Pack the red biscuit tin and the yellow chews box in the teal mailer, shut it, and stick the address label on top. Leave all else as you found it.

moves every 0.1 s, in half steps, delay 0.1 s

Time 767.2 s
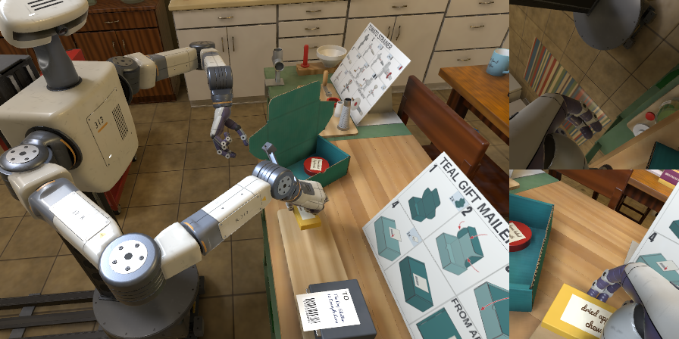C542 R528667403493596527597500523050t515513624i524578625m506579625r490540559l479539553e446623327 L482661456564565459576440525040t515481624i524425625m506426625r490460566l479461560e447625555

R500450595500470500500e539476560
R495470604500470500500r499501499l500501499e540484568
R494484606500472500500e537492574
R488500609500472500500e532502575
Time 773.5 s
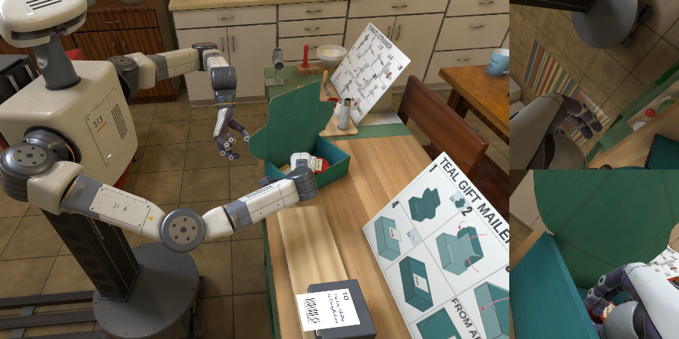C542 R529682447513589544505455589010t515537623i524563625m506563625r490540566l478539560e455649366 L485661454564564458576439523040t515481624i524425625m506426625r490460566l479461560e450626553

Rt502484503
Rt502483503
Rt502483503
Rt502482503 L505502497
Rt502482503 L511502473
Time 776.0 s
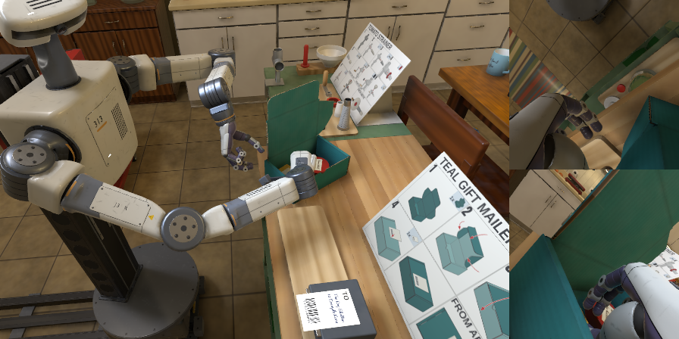C542 R529681448513589544505455589016t515531624i524563625m506563625r490540566l478539560e455649366 L494656439583553481556422529042t516483625i524425625m506426625r490460566l479461560e467624531

L502418463478470495500
L513420477478468495500
Rt504478503 L523422488477468494500
L531430500477470494500
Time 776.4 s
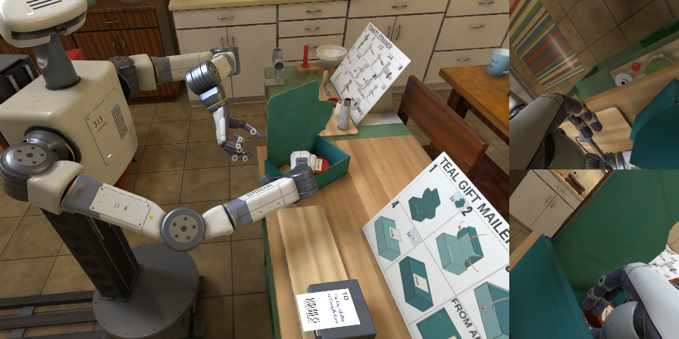C542 R529681448513589544505455589016t515532624i524563625m506563625r490540566l478539560e455649366 L494639433587548492545427552041t515482625i524425625m506426625r490460566l479461560e471618524

L538436510477470494500
Rt504479502 L543442520478470495500
L545448524478470495500
L547456528478470495500
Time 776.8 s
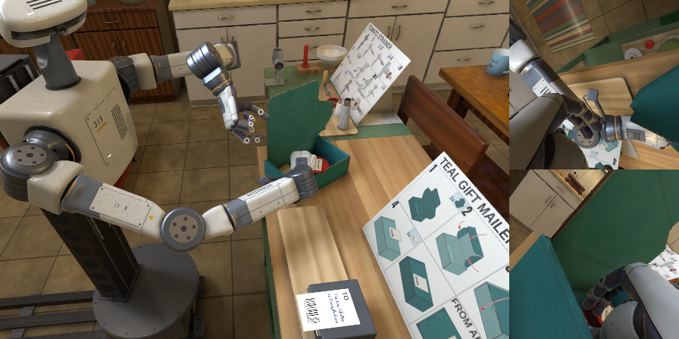C542 R529681448513589544505455589016t515532624i524563625m506563625r490540566l478539560e455649366 L501625435590544504529436571041t515482625i524425625m506426625r490460566l479461560e472614524

L547462531478470495500
L546466535477470494500
L545470537477468494500
Rt504479503 L545476537479470494500
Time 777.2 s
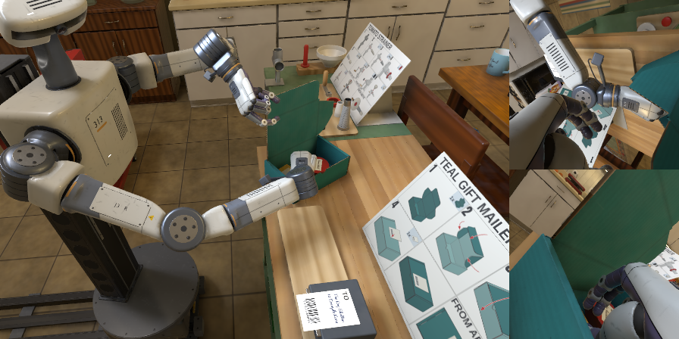C542 R530681448513589544505455589016t515532624i524563625m506563625r490540566l478539560e455649366 L510617442589543516510448585041t515482625i524425625m506426625r490460566l479461560e470613527

L545480537479470494500
L545482539478470495500
Rt504480502 L542484540478470495500
L542486540478470495500
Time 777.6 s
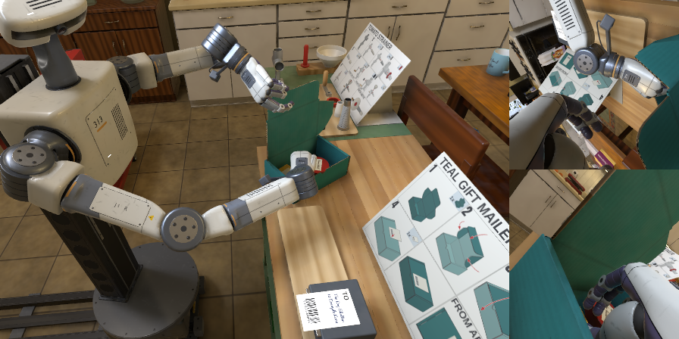C542 R530681448513589544505455589015t515532624i524563625m506563625r490540566l478539560e455649366 L519612451586543528489462592041t515482625i524425625m506426625r490460566l479461560e468614531

L540490540478470495500
L538494542478468495500
L537496543479468494500
Rt503480503 L534498543479470494500
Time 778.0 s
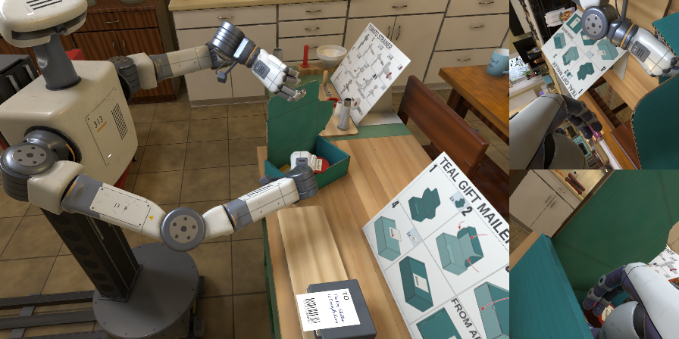C542 R530681448513589544505455589015t515532624i524563625m506563625r490540566l478539560e455649366 L526610460580546540468477592041t515482625i524425625m506426625r490460566l479461560e467616533

L531502544477470494500e489510517
L527506543477470494500e488506518
L523510542481472495500e489512517
L514508527488482496500
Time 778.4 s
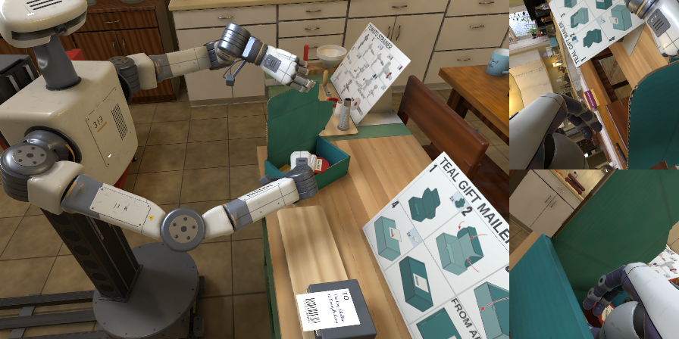C542 R530681448513589544505455589015t515532624i524563625m506563625r490540566l478539560e455649366 L531611469572550548448493585041t515482625i524425625m506426625r490460566l479461560e465618536

L507506511496492499500
hold
hold
hold
hold
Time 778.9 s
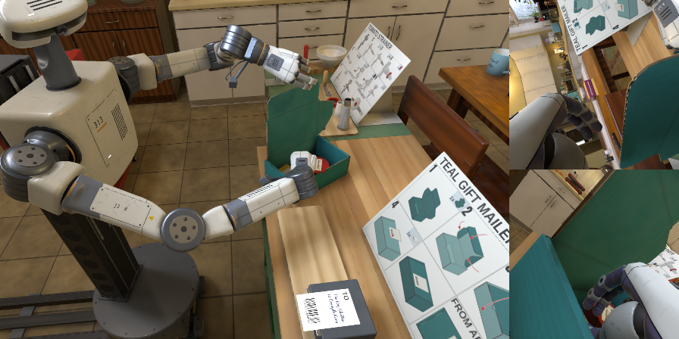C542 R530681448513589544505455589015t515532624i524563625m506563625r490540566l478539560e455649366 L532611472570551551443496582041t515482625i524425625m506426625r490460566l479461560e464619537

L504502498
L505504497
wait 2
L503502500
hold
L502502501
L494502513495502496500
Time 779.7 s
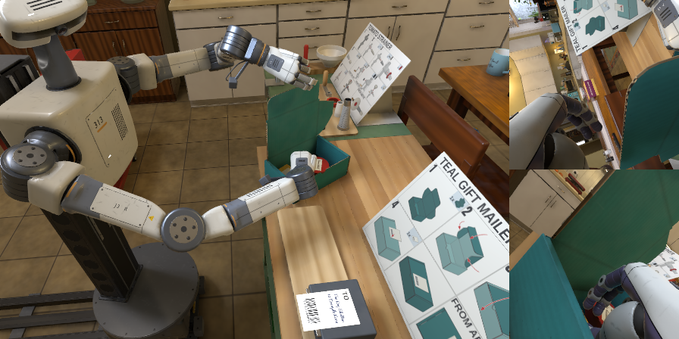C542 R530681448513589544505455589015t515532624i524563625m506563625r490540566l478539560e455649366 L532612471570551551443496582041t515482625i524425625m506426625r490460566l479461560e464619537

L487502523491502495500
L489502520
L498500509497500497500
hold
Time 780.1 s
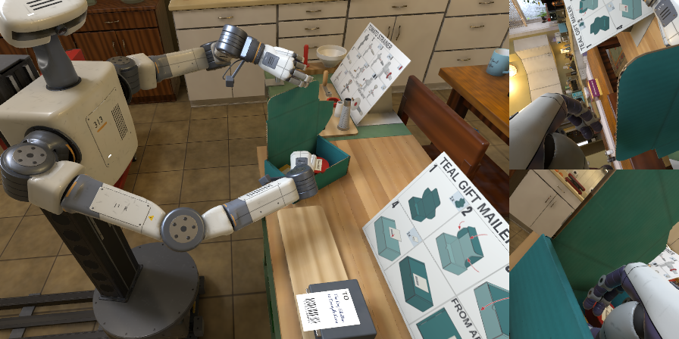C542 R529681448513589544505455589016t515532624i524563625m506563625r490540566l478539560e455649366 L530611475572551548444501583041t515482625i524425625m506426625r490460566l479461560e461621541

hold
hold
L512522504t500494500i500504500m500505500
Rt503480502 L521540509
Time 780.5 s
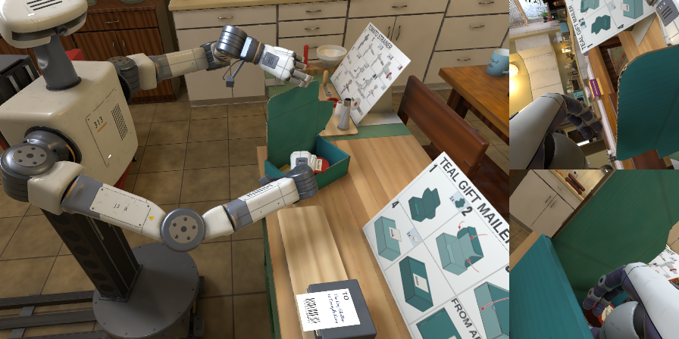C542 R529681448513589544505455589015t515532624i524563625m506563625r490540566l478539560e455649366 L530611475572550548444502583040t515481625i524425625m506426625r490460566l479461560e461621542

L524552512t500495500i500504500m500505500
Rt502480502 L521546512t499499500m501500500
L514530509t500493499i500503500m500504499r500500499l500500499
L507512503t500498500i500503500m500501500r499500500l501500500
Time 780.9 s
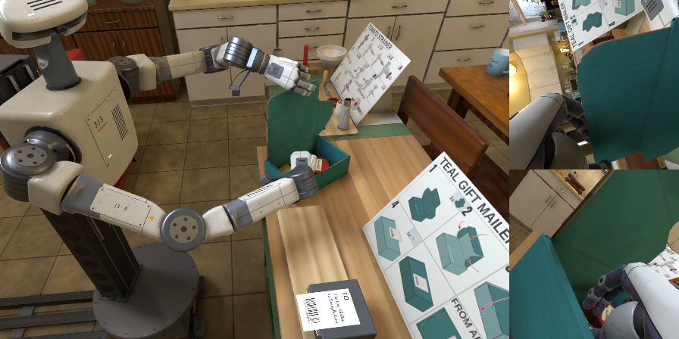C542 R530681448513589544505455589015t515532623i524563625m506563625r490540566l478539560e455649366 L534620477572551548444502583030t515476625i524430625m506431625r490460566l478461560e458625544

Lt501491498i499504499m500505499r500500499l500500499
Lt500501500i500501500m500499500r500500501l500500501
Rt502481503
Lt499499501i500503501m500504501
Lm500504500
